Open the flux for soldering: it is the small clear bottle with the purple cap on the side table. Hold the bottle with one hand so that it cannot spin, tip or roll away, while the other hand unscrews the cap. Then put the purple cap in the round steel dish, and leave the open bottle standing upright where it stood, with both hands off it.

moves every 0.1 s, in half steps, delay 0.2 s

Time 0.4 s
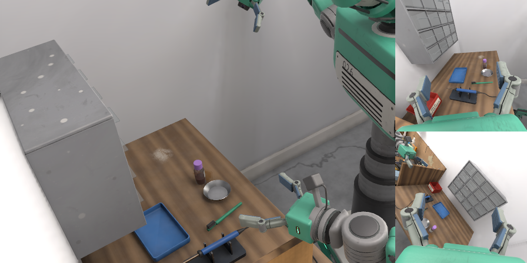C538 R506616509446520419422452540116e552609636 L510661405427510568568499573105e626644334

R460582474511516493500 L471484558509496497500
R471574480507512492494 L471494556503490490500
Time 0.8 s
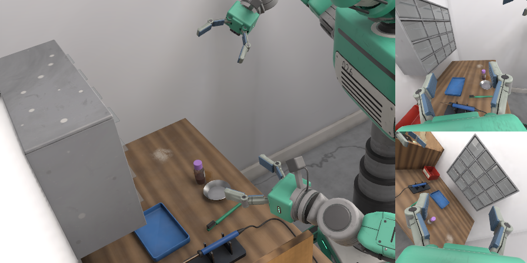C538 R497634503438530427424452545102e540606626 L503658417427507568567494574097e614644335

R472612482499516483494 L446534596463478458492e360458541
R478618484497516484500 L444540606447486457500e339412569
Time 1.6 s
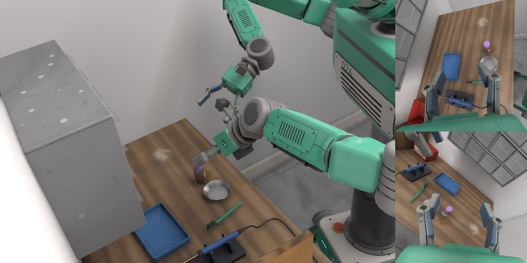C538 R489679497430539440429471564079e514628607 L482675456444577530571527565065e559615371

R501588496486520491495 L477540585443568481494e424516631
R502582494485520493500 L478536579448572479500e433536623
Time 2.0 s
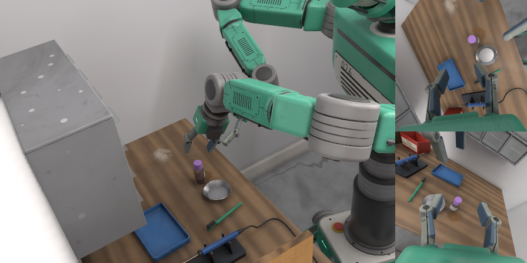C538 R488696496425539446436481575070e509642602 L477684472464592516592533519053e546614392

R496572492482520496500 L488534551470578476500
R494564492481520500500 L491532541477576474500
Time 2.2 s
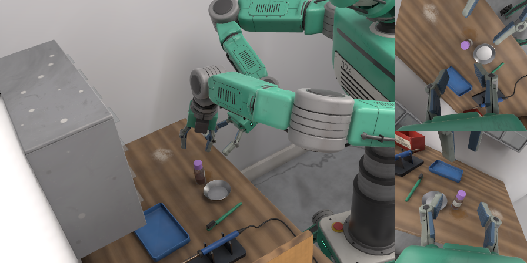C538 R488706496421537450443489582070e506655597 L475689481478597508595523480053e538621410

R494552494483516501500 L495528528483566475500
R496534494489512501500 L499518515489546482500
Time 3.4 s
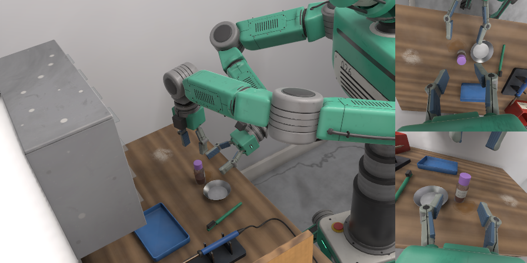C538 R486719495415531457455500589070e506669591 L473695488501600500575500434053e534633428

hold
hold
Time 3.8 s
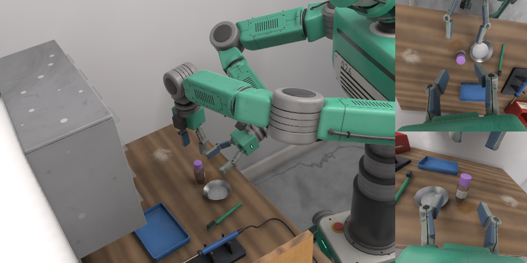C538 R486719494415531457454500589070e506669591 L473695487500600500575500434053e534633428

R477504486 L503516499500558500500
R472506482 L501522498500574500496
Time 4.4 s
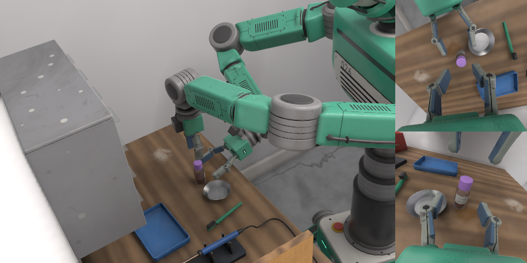C538 R478721490415531457455500589070e505669587 L473701488500600500524500403046e533638427

R477506486 L503516499500558500500
R483504488500500500490 L503512499501546503500
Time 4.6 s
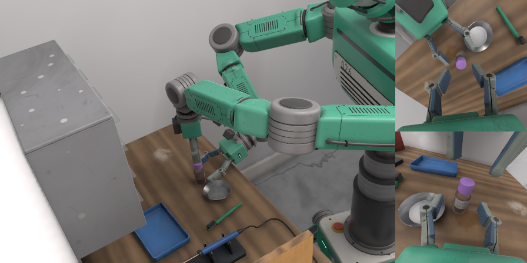C538 R475723489415531457455500589068e505669586 L473704488500600500497500400043e532640427

R490502492 L504508499501532503500
R496498494500500500460 L503502499500520500500
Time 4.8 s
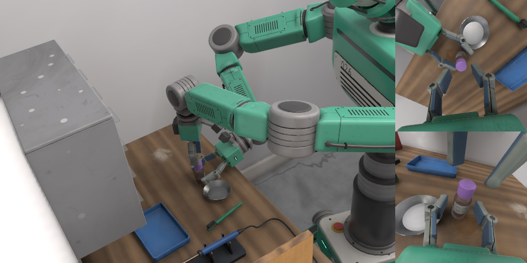C538 R473723488415531457455500589053e505670585 L473705488500600500482500402043e532641427

R499498497500500500460 L503498499
R501496498500500500462
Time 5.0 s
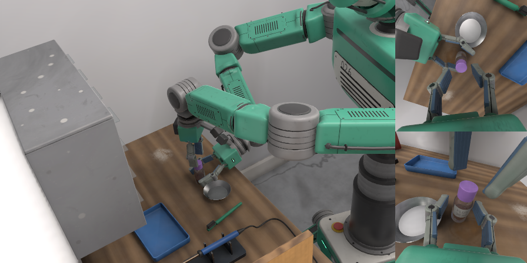C538 R471724487415531457455500589047e505670585 L473707488499600500468500405043e532642427

hold
hold
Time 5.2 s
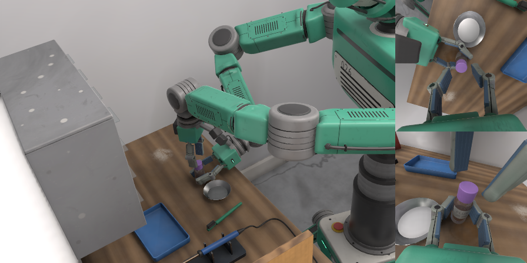C538 R471724487415531457455500589024e505670584 L473707488500600500465500406043e532642427

hold
hold
hold
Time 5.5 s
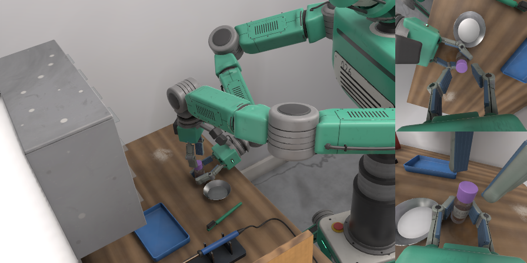C538 R471724487415531457455500589023e505670584 L473707488500600500466500406043e532642427

L503512497500500500495
L503526497500500500490
L503530497
L503520499
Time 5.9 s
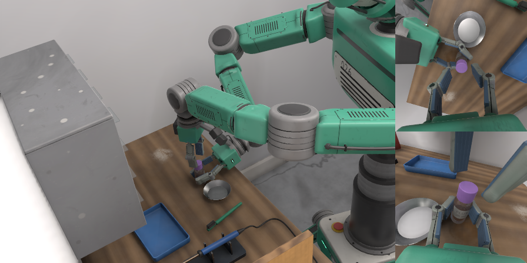C538 R471724487415531457455500589023e505670584 L473709487500600500466500406043e532643427

L504508499
hold
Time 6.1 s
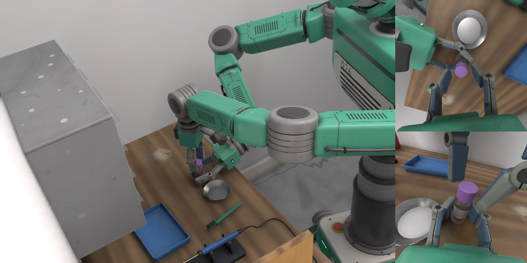C538 R471724487415531457455500589023e505670584 L473712487500600500466500406036e532645427

hold
L503496497500500500468
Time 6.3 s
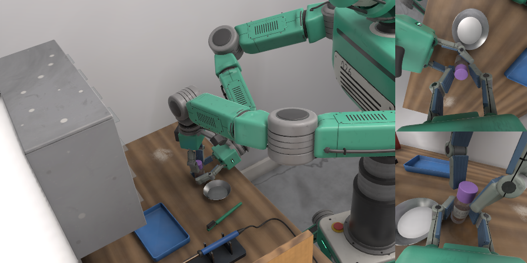C538 R471724487415531457455500589023e505670584 L473713488500600500466500406033e532645427

hold
hold
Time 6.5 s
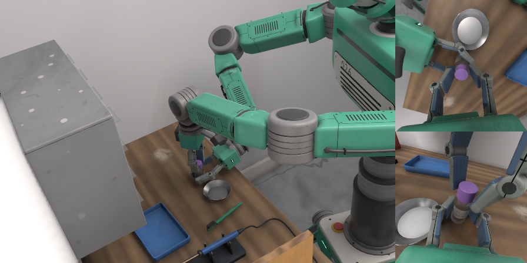C538 R471724487415531457455500589023e505670584 L473713488500600500466500406029e532645427

L503498499
L503498499500498500500
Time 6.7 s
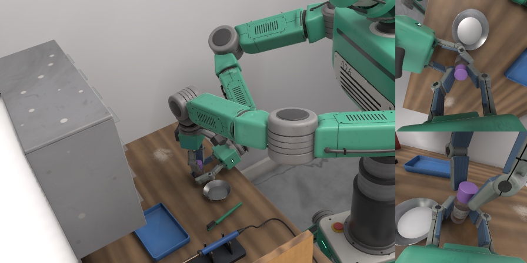C538 R471724487415531457455500589023e505670584 L473713487500600500466500406025e532645427

L503498499500486500500
L503496499502472501500
L503496499501450503500
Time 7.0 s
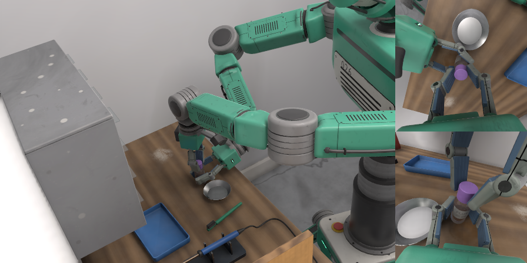C538 R471724487415531457455501589023e505670584 L473713487500600500466500406025e532645427

L501496498499430502500
L501496498500406500500
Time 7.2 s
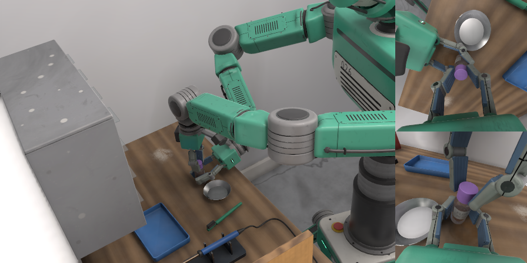C538 R471724487416531456454500589023e505669585 L473713487500600500478500402025e532645427

L501496498500392500500
L503496499500386500500
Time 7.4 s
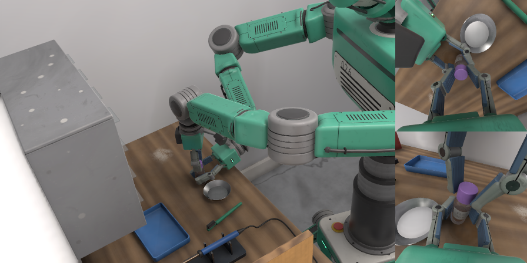C538 R471724487416531456454501589022e505669585 L473712488500600500506500400025e532644427

L503496499500384500500
L503496499502384501500e501488509
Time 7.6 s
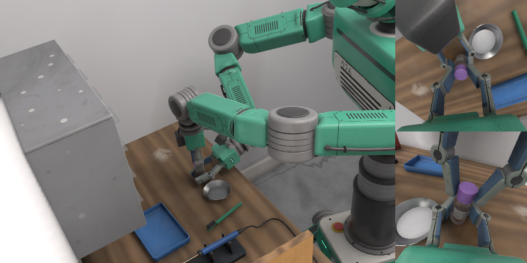C538 R471724487415531457455501589022e505670585 L473712488500600500544500410025e532643428

L503496499502384501500
L503496499500384500500
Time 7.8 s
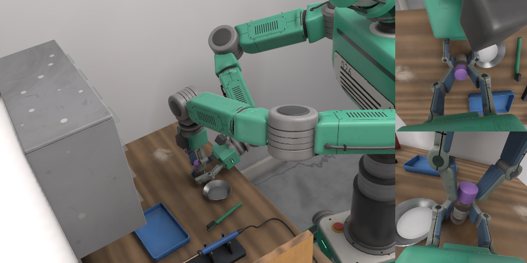C538 R471724487415531457455501589022e505670585 L473712488500600500577500436025e532642428

L503496499500384500500
L501496498500384500500
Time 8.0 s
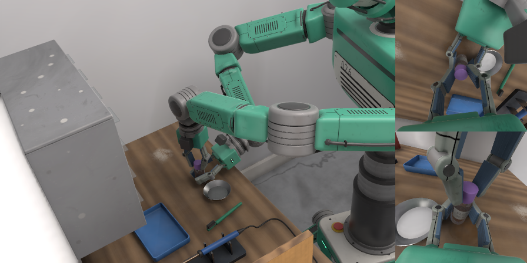C538 R471724487415531457455500589022e505670585 L473712487500600500596500472025e532640429

L501496498502386501500
L503496499501384503500
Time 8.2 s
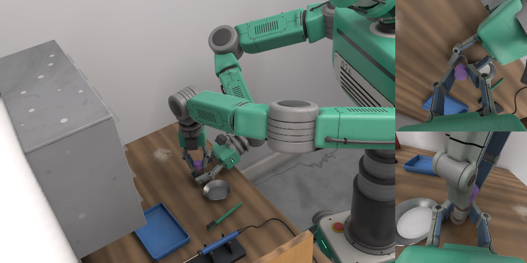C538 R471724487415531457455501589022e505670585 L473712487500600500600500503025e533640429

L503496499499384502500
L503496499500384500500
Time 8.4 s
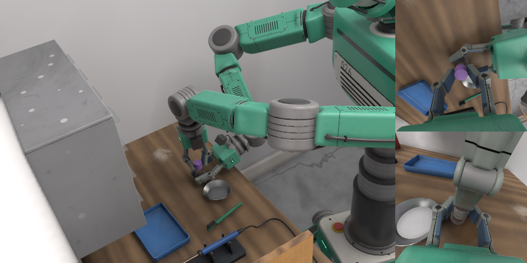C538 R471724487415531457455500589022e505670585 L473712487500600500586500552025e533638429

L503496499502384501500
L503496499502384501500
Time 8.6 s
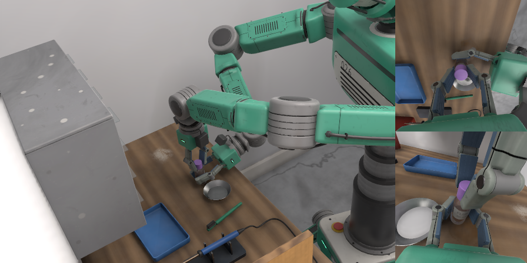C538 R471724487415531457455500589022e505670585 L473712487500600499557500582025e533637430

L503496499502384501500
L500496500502384501500e503490516
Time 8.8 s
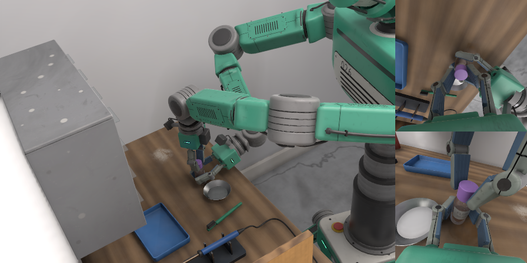C538 R471724487415531457455500589022e505670584 L473712487500600500519500598025e533636431

L500496500502384501500
L503496499501384503500
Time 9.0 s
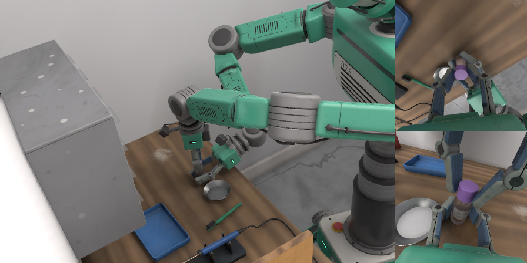C538 R471724487415531457455500589022e505670584 L473712487500600500478500598025e534634432

L503496499501384503500
L503496499501384503500
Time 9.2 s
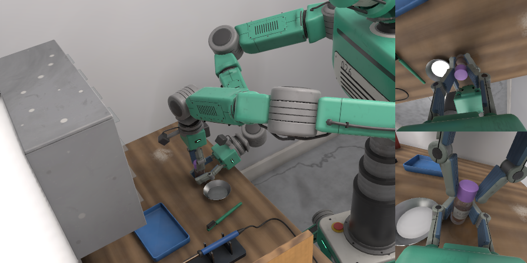C538 R471724487415531457455500589022e505670584 L473712487501600500441501581025e534632433

R503498499500500500500 L500496500502390501500
L500496500501408503500
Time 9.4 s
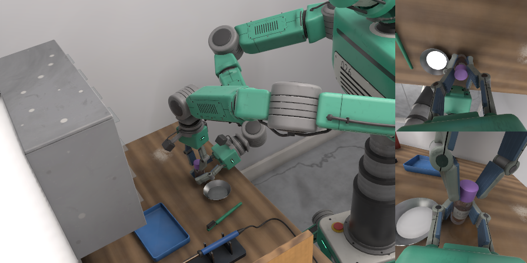C538 R471724487415531457455500589022e505670584 L473712487500600499413500550025e535631434

L503496499501432503500
L503490499500462500500
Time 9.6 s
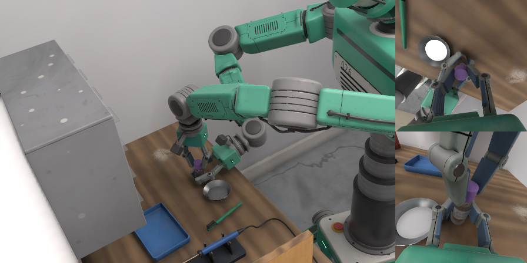C538 R471724487415531457455500589022e505670584 L473712487501600500401501513025e535630435

L503486499500486500500
L503488499
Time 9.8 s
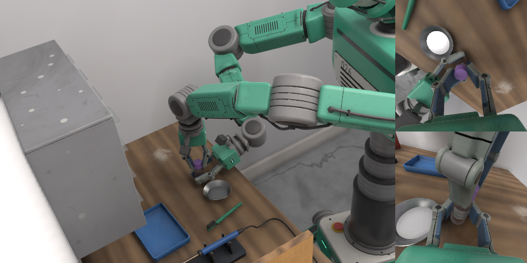C538 R471724487415531457455500589022e505670584 L473712487500600500400500492025e535629436

hold
hold
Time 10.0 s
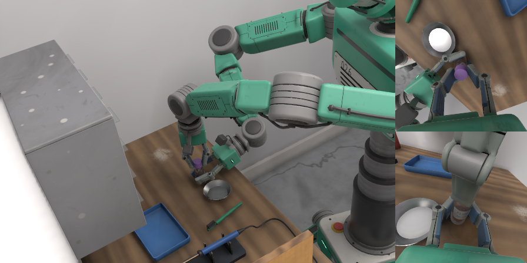C538 R471724487415531457455500589022e505670584 L473710488500600500401500490025e535628436

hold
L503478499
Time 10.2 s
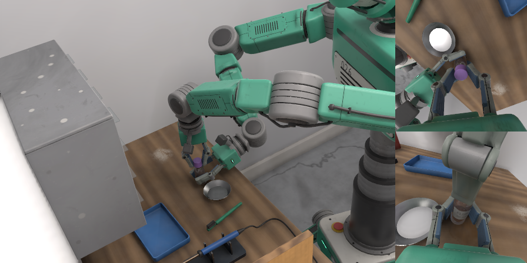C538 R471724487415531457455500589022e505670584 L473710487500600500401500490025e535628436

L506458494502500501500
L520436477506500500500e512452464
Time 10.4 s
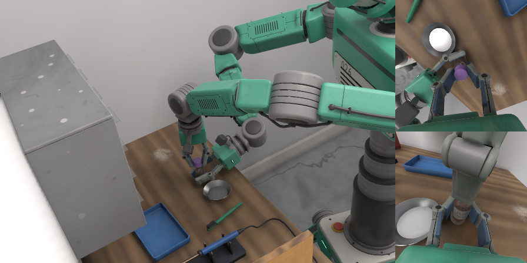C538 R471724487415531457455500589022e505670584 L473709488500600500401500490025e536627436

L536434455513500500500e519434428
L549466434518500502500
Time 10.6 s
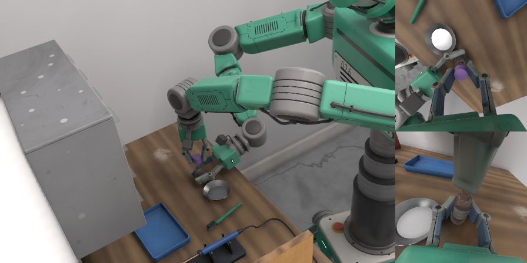C538 R471724487415531457454500589022e505670584 L474703486499600502401500490026e537622432

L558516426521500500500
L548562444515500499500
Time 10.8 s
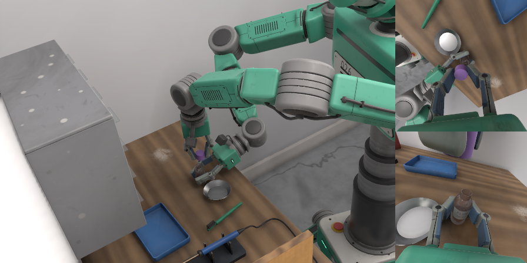C538 R471724487415531457455500589022e505670584 L479699480498600508401499490026e539615422

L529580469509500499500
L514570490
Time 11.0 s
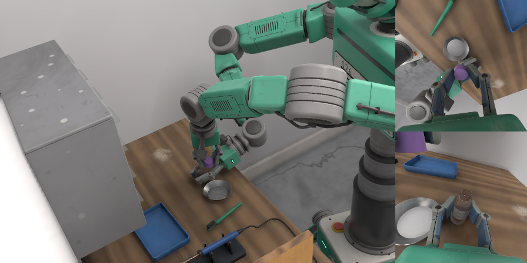C538 R471724486415531457455500589022e505670584 L484704473498599514401500490026e541614412

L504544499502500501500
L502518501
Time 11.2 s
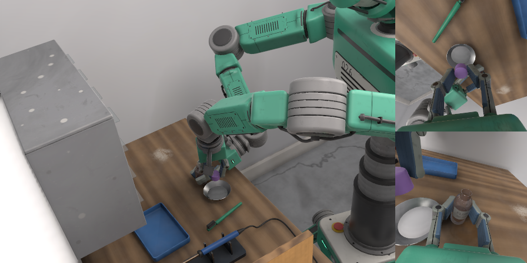C538 R471724486415531457455500589022e505670584 L485711472499599516401500490026e540617411

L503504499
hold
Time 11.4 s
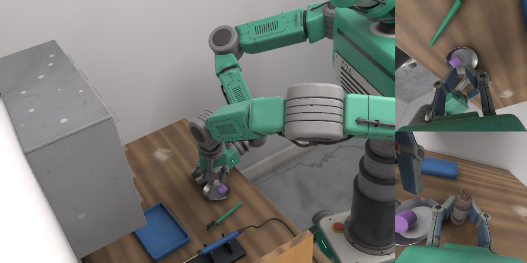C538 R471724486415531457454500589022e505670584 L486716472499599516401500490000e539620411

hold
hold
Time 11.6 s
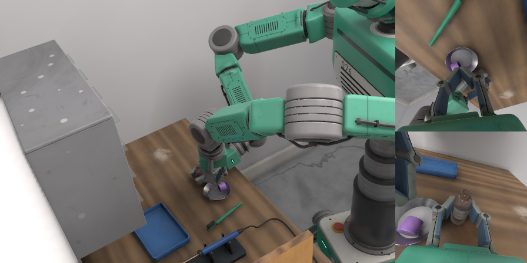C538 R471724486415531457454500589022e505670585 L486716472499599516401500490000e539620411

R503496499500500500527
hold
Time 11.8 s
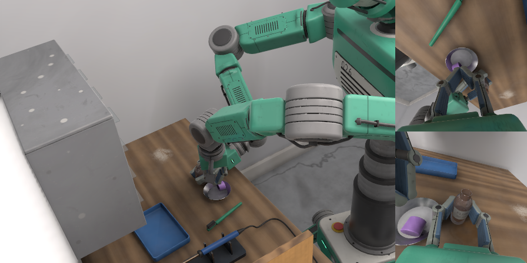C538 R471724486415531457455500589022e505670585 L486715472499599516401500490000e539620411

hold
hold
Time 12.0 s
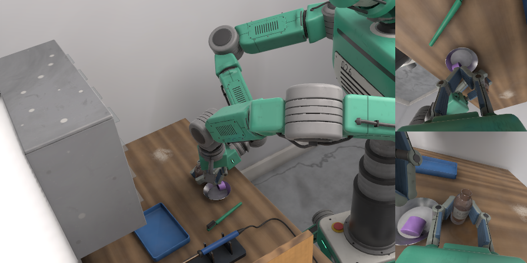C538 R471724487415531457455500589026e505670585 L485716472499599516401500490000e539620411

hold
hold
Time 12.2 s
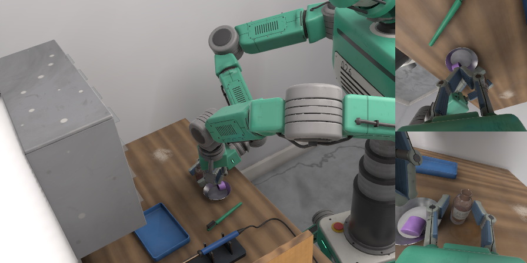C538 R471724487415531457455500589050e505670585 L485715472499599516401500490000e539620411

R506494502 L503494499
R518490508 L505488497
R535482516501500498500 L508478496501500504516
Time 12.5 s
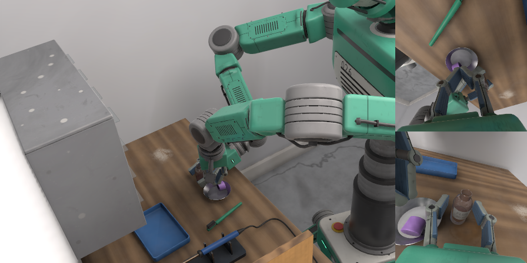C538 R471724487415531457455500589050e505670584 L485715472499599516401500490000e539620411

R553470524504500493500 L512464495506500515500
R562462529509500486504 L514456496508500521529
